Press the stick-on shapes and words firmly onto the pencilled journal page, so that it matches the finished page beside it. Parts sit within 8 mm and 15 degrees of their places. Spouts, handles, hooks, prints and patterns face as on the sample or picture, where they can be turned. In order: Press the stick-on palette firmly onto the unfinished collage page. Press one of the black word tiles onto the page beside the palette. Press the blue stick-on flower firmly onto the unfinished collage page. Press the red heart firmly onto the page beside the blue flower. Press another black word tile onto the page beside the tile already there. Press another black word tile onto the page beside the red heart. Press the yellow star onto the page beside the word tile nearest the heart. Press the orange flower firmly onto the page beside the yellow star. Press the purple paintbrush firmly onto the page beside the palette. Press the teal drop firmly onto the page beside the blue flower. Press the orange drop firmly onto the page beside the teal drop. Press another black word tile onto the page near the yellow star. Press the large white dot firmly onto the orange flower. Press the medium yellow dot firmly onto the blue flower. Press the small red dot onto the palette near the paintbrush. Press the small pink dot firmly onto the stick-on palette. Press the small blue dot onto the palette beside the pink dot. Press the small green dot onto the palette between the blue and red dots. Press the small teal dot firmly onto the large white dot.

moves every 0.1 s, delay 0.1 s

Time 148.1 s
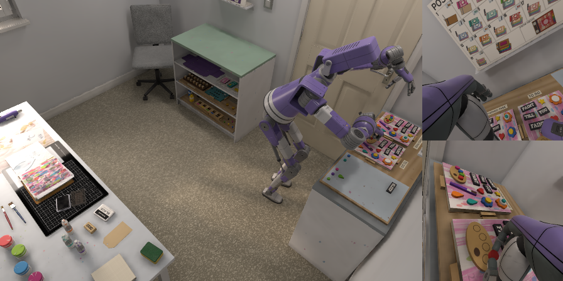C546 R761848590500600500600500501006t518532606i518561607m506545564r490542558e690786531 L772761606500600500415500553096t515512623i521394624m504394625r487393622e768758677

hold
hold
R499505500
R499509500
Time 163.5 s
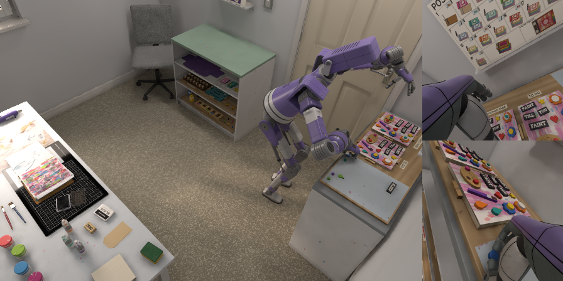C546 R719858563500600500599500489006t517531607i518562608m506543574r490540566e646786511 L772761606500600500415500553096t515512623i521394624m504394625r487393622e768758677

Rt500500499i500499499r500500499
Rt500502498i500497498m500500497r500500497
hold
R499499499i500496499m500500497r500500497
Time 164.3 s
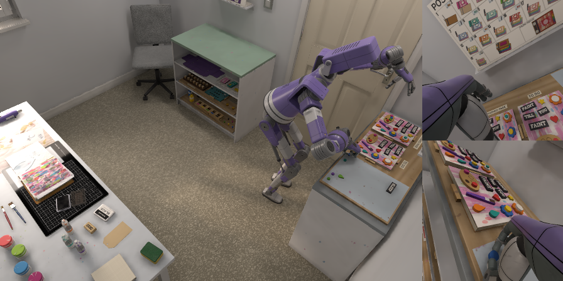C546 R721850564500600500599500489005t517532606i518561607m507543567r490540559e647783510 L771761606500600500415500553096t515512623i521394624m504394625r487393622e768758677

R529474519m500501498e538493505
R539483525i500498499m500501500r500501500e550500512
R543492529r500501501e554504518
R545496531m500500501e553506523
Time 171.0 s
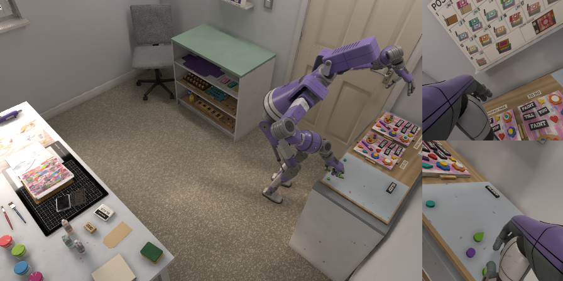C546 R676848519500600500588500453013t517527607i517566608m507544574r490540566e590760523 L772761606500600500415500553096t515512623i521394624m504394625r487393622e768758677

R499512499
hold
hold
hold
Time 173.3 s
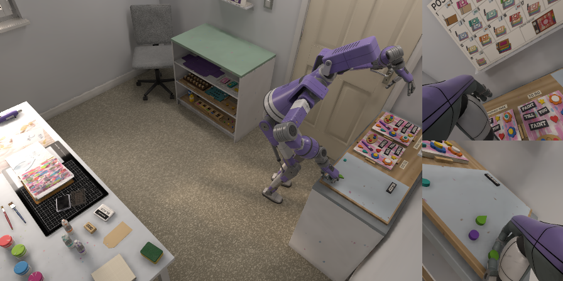C546 R675857518500600500587500451006t518532606i518561607m507544571r490540562e594763521 L772761606500600500415500553096t515512623i521394624m504394625r487393622e768758677

R510472507m500500497r500500497
R520467515
R532474525t499502499m500500497r500501498
R541485533
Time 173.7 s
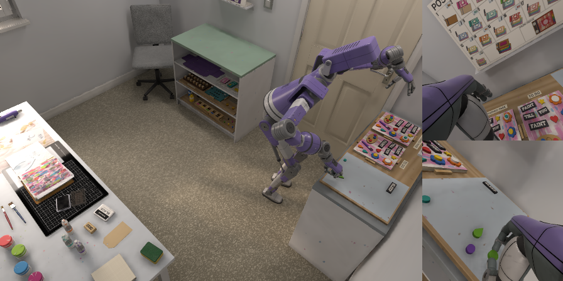C546 R681846522500600499587499451005t518532606i518561607m507544567r490540559e596762520 L772761606500600500415500553096t515512623i521394624m504394625r487393622e768758677

R545494535
R547498536m500501499r500501499
R546500536e568522480
R545500537
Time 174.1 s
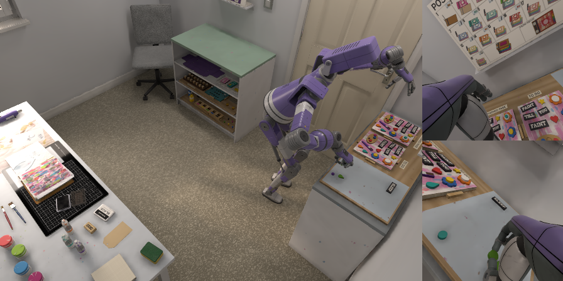C546 R700843537500600500587500451006t518532606i518561608m507544565r490542558e621772510 L772761606500600500415500553096t515512623i521394624m504394625r487393622e768758677

R546500537
R546501537
R545500537e569516509
R545500538e568513515
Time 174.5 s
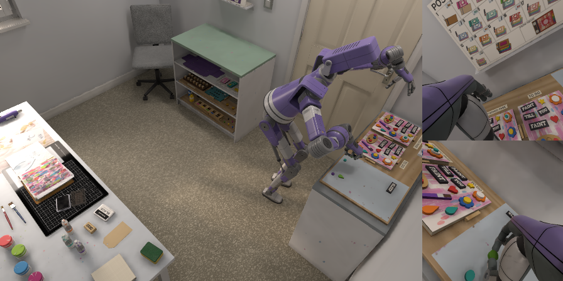C546 R719843553500600500587500451006t518532606i518561608m507545565r490542557e651780510 L772761606500600500415500553096t515512623i521394624m504394625r487393622e768758677

R545500538e562512520
R544500538e557511525
R545499539e554509529
R544500537e549507531
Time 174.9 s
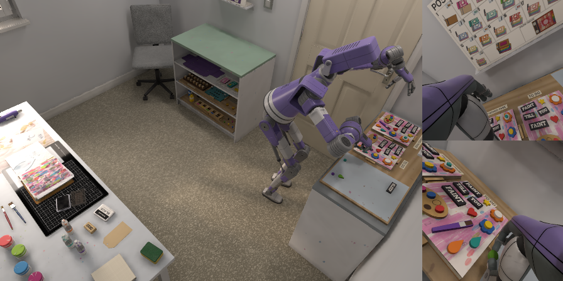C546 R740843571500600499587500451006t518532606i518561608m507545565r490542557e676785521 L772761606500600500415500553096t515512623i521394624m504394625r487393622e768758677

R544500537e545506534
R544500538e542505537
R541502535e536504537
R537505532e530505536
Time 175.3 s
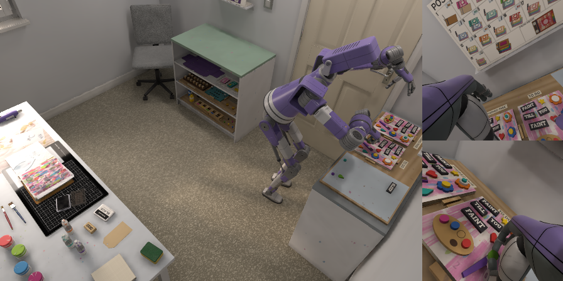C546 R758844586500600499587500451006t518532606i518561608m507545565r490542557e694787536 L772761606500600500415500553096t515512623i521394624m504394625r487393622e768758677

R526510522e518506526
R514512513
R505509504
hold
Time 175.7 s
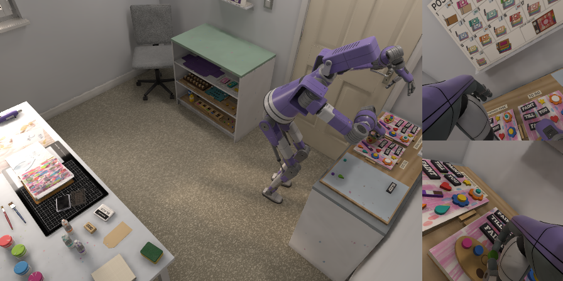C546 R766848593500600499587500451006t518532606i518561608m507545565r490542557e700789544 L772761606500600500415500553096t515512623i521394624m504394625r487393622e768758677

hold
hold
R499505500
R499509500
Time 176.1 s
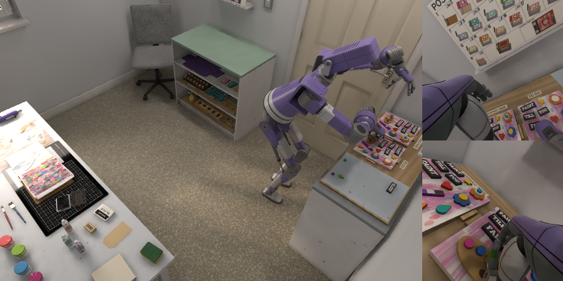C546 R766848593500600499587499451006t518532606i518561608m507545565r490542557e699790544 L772761606500600500415500553096t515512623i521394624m504394625r487393622e768758677

R499509500
R500507500i500497499
Rt500501500i500499500
Rt500499500i500501500
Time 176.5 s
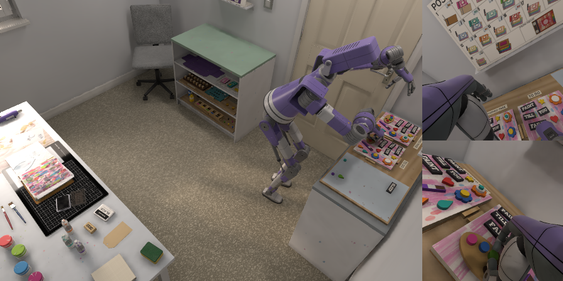C546 R766851593500600500587499451006t518532606i518561607m507545565r490542557e699791545 L772761606500600500415500553096t515512623i521394624m504394625r487393622e768758677

Rt500498500
Rt500498500i500502500
Rt500497500i500503500
Rt500497500i500503500
Ri500503500
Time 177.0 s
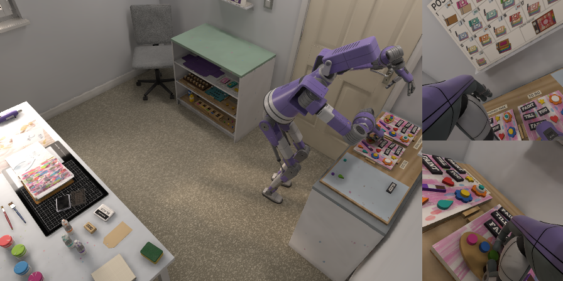C546 R766851593500600500587499451011t518529606i518564607m507545565r490542557e699791545 L772761606500600500415500553096t515512623i521394624m504394625r487393622e768758677

R500499500
R500493500
R501487500m500500502r500500501
R505489497t500501500i499500500m500499505r500499505
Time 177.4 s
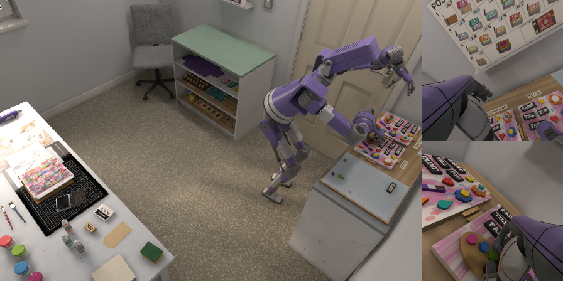C546 R766850593500600499587499451013t518527606i518566607m507545565r490542557e699790544 L772761606500600500415500553096t515512623i521394624m504394625r487393622e768758677

R509496495m500500506r500498506
R507503496m500500505r500499505
R504506499m500499504r500499504
R501508500m500499503e500500501
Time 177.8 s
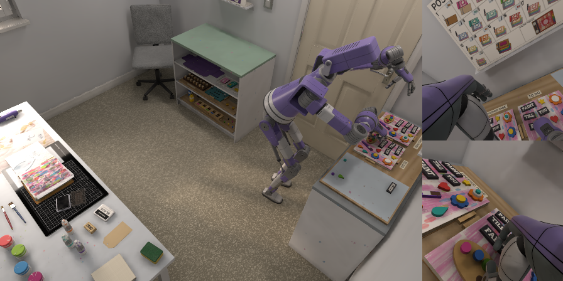C546 R768848591500600500587500451012t518528606i517566607m507544571r490540564e699790545 L772761606500600500415500553096t515512623i521394624m504394625r487393622e768758677

R500507500
R500505499
R500505499t500499501
Rt500499502
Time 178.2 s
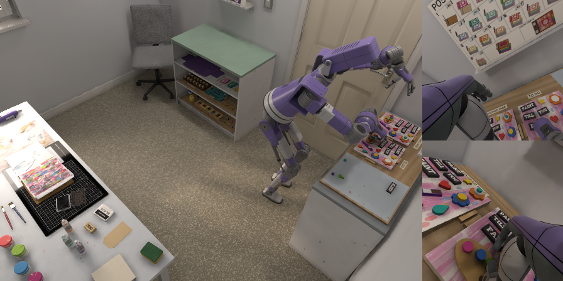C546 R768850592500600500587500451011t517529605i517566607m507543574r490540565e700790545 L771761606500600500415500553096t515512623i521394624m504394625r487393622e768758677

hold
R500503498500500500500
R498497498t501498503
R494489495500499500500
R482484488500496500500t500498501
R468484479500493500500t500500499
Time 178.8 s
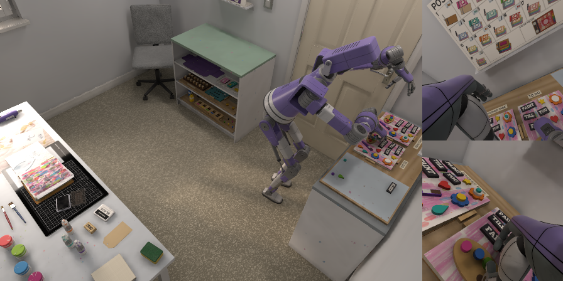C546 R765846589500600500589500453013t518527608i517566607m507543574r490540565e697788541 L772761606500600500415500553096t515512623i521394624m504394625r487393622e768758677

R457490472500492500500e466490458
R453496470500492500500e460490458
R452499470500492501500e455492461
R451500469500492501500e449492464
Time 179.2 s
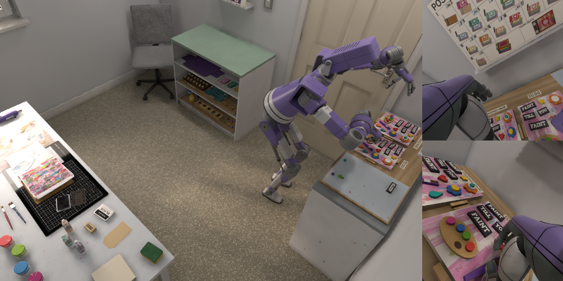C546 R746843577501600500593499464012t518528607i517566607m507543574r490540566e681784523 L772761606500600500415500553096t515512623i521394624m504394625r487393622e768758677

R452501469500492501500e446490468
R451501468500492500500e440487471
R452501469500492500500
R452503470500492501500
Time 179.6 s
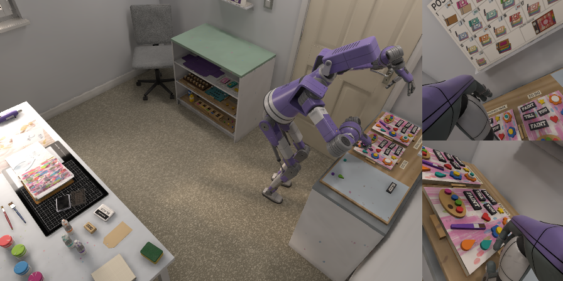C546 R726843564501600500597499475012t518528607i517566607m507543574r490540566e656780511 L772761606500600500415500553096t515512623i521394624m504394625r487393622e768758677

R456509472500492501500
R463515476500493501500
R477519485500494501500
R490519494501495500500
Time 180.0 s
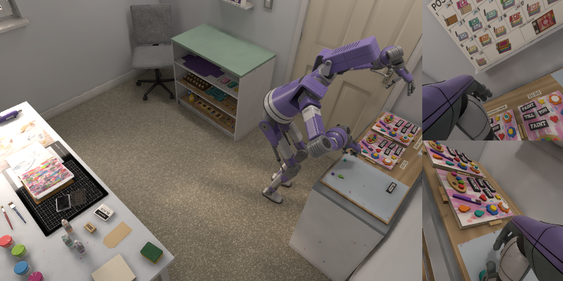C546 R711849554500600500599500486012t518528607i517566607m507543574r490540566e633777509 L771761606500600500415500553096t515512623i521394624m504394625r487393622e768758677

R498512498
hold
hold
hold
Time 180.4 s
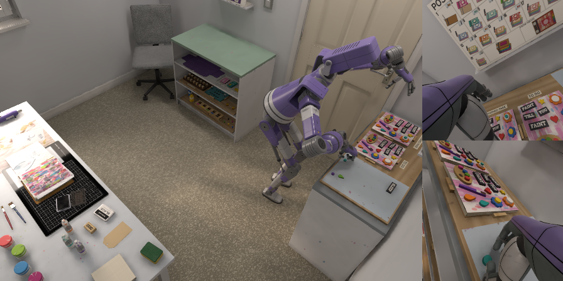C546 R710852554500600500599500488012t518528607i517566607m507543574r490540566e632778509 L772761606500600500415500553096t515512623i521394624m504394625r487393622e768758677

hold
R501507500e505501500
R501514500499500500500
R501515500
R500511500
